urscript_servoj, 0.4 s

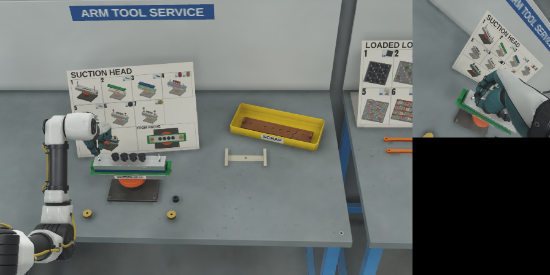R joints 34 2 99 2 -96 1, 570 -244 175, 0 0 -100, 100 -1 0, 11, tips 14 34 124, 24 61 125, 6 59 125, -10 42 56, -22 42 51. Torso joints 404. Base. Camera -596 -686 1379, 71 6 -70, 4 -100 -5
servoj([0.6005, 0.0398, 1.7232, 0.0349, -1.6712, 0.0119])
rq_move(225)
set_thumb([0.014, 0.034, 0.124])
set_index([0.024, 0.061, 0.125])
set_middle([0.006, 0.059, 0.125])
set_ring([-0.010, 0.042, 0.056])
set_little([-0.022, 0.042, 0.051])
set_torso([0.404])
set_base([0.000, 0.000, 0.0000])

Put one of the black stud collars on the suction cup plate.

servoj([0.5918, 0.0431, 1.7237, 0.0382, -1.6627, 0.0125])
rq_move(255)
set_thumb([0.016, 0.047, 0.120])
set_index([0.022, 0.052, 0.123])
set_middle([0.006, 0.055, 0.122])
set_ring([-0.010, 0.043, 0.056])
